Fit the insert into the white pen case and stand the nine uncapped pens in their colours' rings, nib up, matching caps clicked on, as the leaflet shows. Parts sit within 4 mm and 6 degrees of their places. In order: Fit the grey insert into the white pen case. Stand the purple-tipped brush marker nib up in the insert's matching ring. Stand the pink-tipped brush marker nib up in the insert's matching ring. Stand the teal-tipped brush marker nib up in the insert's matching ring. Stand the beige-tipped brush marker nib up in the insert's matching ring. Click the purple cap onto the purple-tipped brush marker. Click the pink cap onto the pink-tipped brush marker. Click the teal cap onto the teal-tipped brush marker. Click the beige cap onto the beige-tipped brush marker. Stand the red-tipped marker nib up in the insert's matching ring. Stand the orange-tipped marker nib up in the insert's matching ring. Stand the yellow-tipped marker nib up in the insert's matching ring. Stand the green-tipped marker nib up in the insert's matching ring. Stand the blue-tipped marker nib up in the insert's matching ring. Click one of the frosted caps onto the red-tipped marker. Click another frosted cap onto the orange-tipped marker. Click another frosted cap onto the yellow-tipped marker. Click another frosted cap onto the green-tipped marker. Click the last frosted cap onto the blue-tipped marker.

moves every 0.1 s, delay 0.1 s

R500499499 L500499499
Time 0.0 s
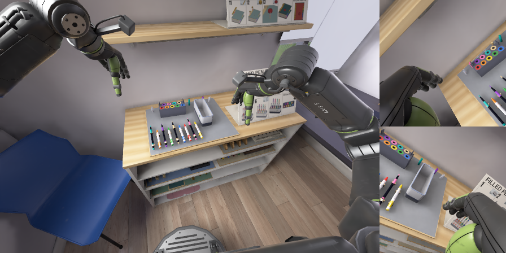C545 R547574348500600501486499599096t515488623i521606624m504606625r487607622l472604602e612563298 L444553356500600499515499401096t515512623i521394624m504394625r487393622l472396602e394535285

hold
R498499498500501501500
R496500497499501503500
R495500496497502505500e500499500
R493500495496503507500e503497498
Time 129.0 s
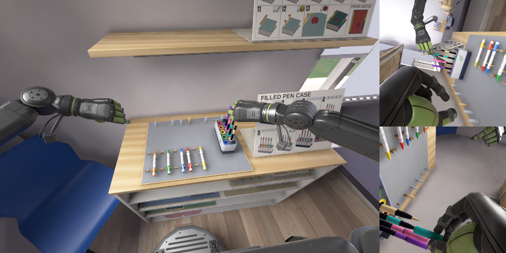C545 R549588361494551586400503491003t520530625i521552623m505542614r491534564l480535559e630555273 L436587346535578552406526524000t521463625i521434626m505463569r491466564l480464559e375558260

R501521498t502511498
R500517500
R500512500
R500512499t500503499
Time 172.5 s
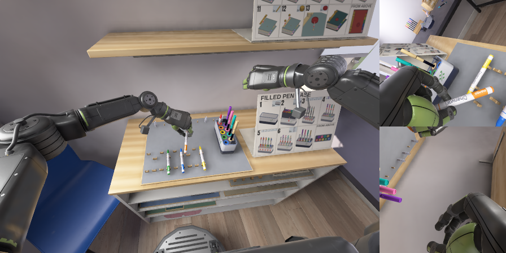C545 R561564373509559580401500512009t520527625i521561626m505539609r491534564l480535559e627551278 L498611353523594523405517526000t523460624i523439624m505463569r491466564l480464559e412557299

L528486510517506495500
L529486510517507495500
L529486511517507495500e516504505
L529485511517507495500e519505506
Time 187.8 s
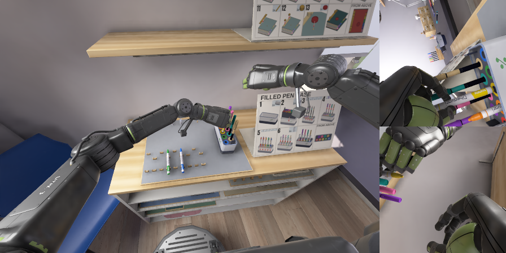C545 R561564373509559580401500512009t520527625i521561626m505539609r491534564l480535559e627551279 L540599364556546569422500563000t523460623i522438625m505463569r491466564l480464559e437576302

hold
L500499499
L500501499
L500503499
L499504499
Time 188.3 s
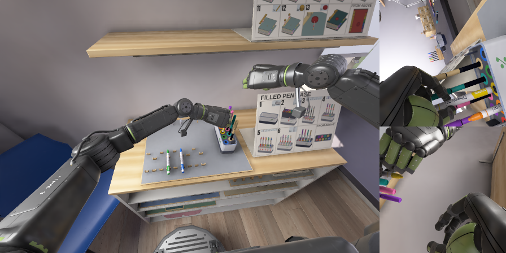C545 R561564373509559580401500512009t520527625i521561626m505539609r491534564l480535559e627551279 L540600365556546569422500563000t523460623i522438625m505463569r491466564l480464559e437576302

L499504499
L499504499
L499502499
hold
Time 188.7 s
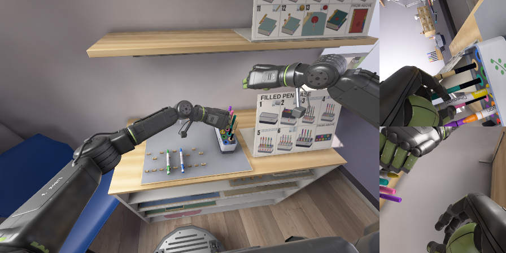C545 R561564373509559580401500512009t520527625i521561626m505539609r491534564l480535559e627551279 L540602365556546569422500563000t523460623i522438625m505463569r491466564l480464559e437578301

hold
L498508499499500499500
L497518500498500498500
L497524500499500498500
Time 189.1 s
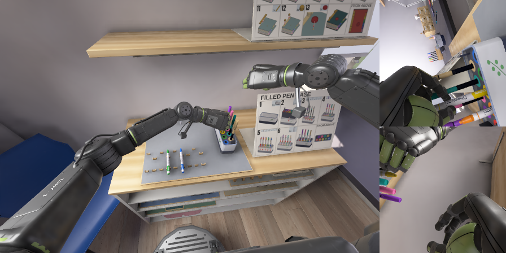C545 R561564373509559580401500512009t520527625i521561626m505539609r491534564l480535559e627551279 L540605365557546568423501563000t523460623i522438625m505463569r491466564l480464559e438579301

L499524499
L500522499
L499519499
L499511499
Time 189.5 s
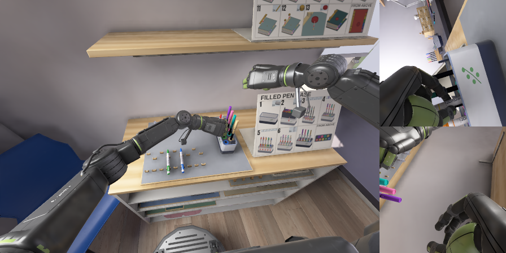C545 R561564373509559580401500512009t520527625i521561626m505539609r491534564l480535559e627551279 L540615365557546568423503563000t523460623i522438625m505463569r491466564l480464559e440587298

hold
hold
hold
Lt503506500i500498500
Lt504505500i500497500
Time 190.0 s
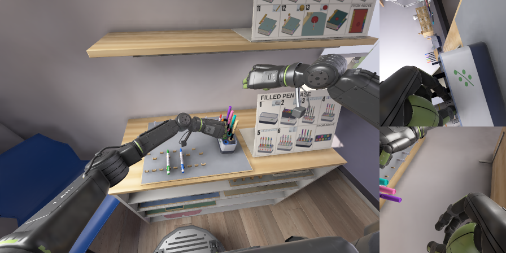C545 R561564373509559580401500512009t520527625i521561626m505539609r491534564l480535559e627551279 L540617365557546568423503563000t523460623i522438625m505463569r491466564l480464559e441588297

Lt505505499i500497500
Lt503506500i500499500
Lt502506501i500501500
Lt499505502
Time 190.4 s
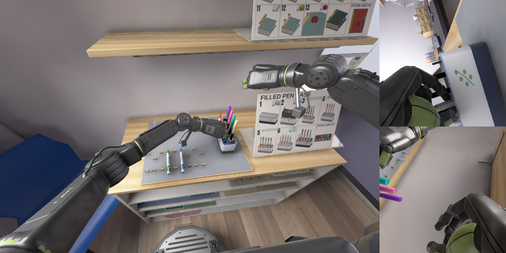C545 R561564373509559580401500512009t520527625i521561626m505539609r491534564l480535559e627551279 L540617365557546568423503563001t527464622i522435625m505463569r491466564l480464559e441588297

Lt497500501
Lt496496501
Lt496496501
Lt499496500
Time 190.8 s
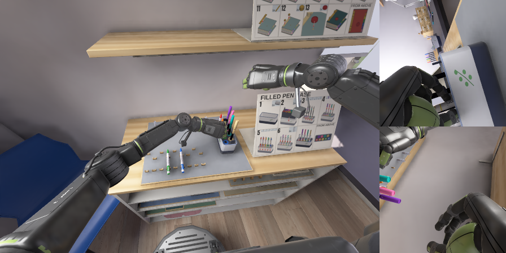C545 R561564373509559580401500512009t520527625i521561626m505539609r491534564l480535559e627551279 L540617365557546568423503563001t524465624i522436625m505463569r491466564l480464559e441588297

L499498498t500502500i499500500
Lt500505500e500497502
hold
Lt500504500
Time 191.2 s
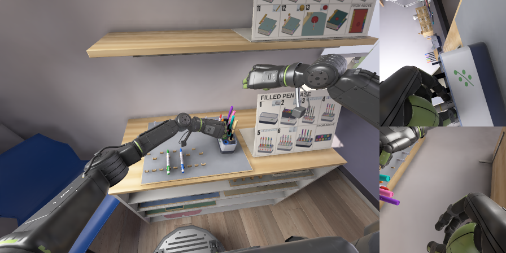C545 R561564373509559580401500512009t520527625i521561626m505539609r491534564l480535559e627551279 L540617365557546568423503563000t522465624i522436625m505463569r491466564l480464559e441588297

hold
hold
hold
hold
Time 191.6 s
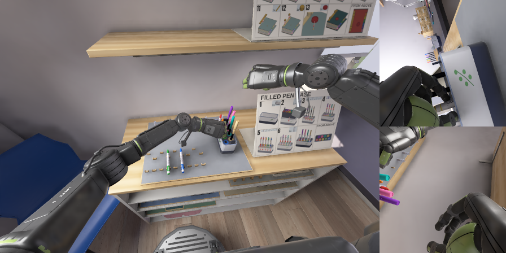C545 R561564373509559580401500512009t520527625i521561626m505539609r491534564l480535559e627551279 L540617365557546568423503563004t522469624i521436625m505463569r491466564l480464559e441588297

Lt500501501
hold
hold
hold
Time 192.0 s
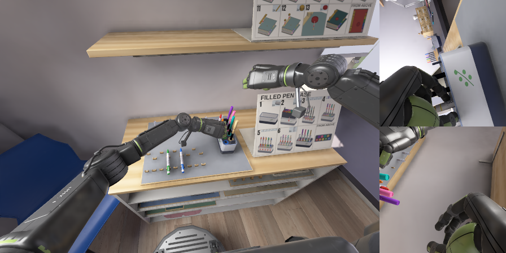C545 R561564373509559580401500512009t520527625i521561626m505539609r491534564l480535559e627551279 L540617365557546568423503563005t522470625i521436625m505463569r491466564l480464559e441588297

hold
L493494492
L486490485499500500500
L478491484494498502500
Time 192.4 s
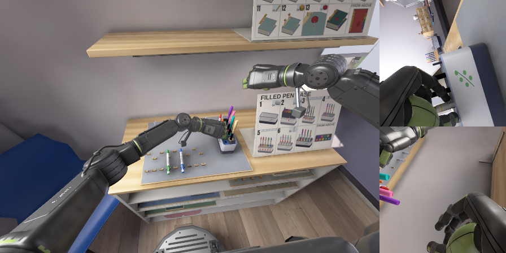C545 R561564373509559580401500512009t520527625i521561626m505539609r491534564l480535559e626551279 L539616364557546568423503563005t522470625i521436625m505463569r491466564l480464559e439587297

L473495486487495504500
L469499490480492506500e474477505
L465503492475490507500e477474506
L460504493471489509500
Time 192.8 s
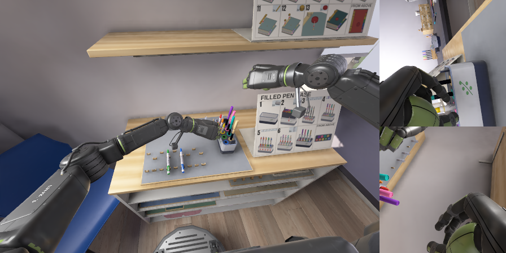C545 R561564373509559580401500512009t520527625i521561626m505539609r491534564l480535559e627551279 L528615358550560562418509557005t522470625i521436625m505463569r491466564l480464559e427582298

L457506493468487510500
L455506493467486510500
L454508493466487510500
L454508493466487510500e493484502
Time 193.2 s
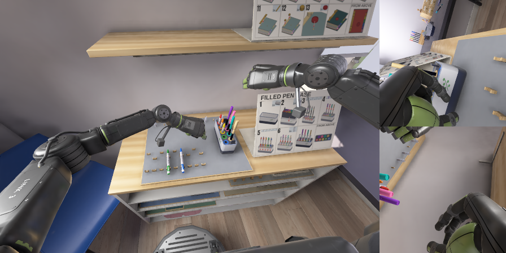C545 R561564373509559580401500512009t520527625i521561626m505539609r491534564l480535559e627551279 L510619354531588536408519533005t522470625i521436625m505463569r491466564l480464559e418572298

L454509494466487511500
L455508495467487511500
L458509494469488510500
L463508494474489508500
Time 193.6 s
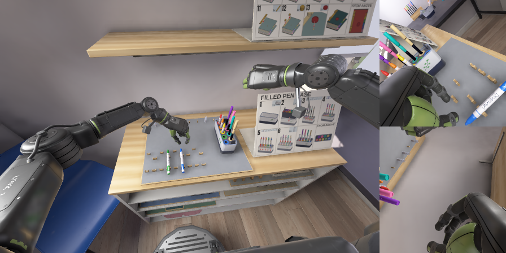C545 R561564373509559580401500512009t520527625i521561626m505539609r491534564l480535559e627551279 L490623350514599492401515506005t522470625i521436625m505463569r491466564l480464559e416567299

L470507495479491507500
L475506496482493506500
L480505497485495505500
L487502498492497503500
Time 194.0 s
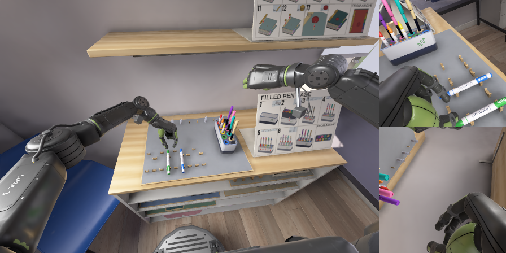C545 R561564373509559580401500512009t520527625i521561626m505539609r491534564l480535559e627551278 L476626346508591460401504488005t522470625i521436625m505463569r491466564l480464559e418568299

L496500498
hold
L499499499500500500500
hold
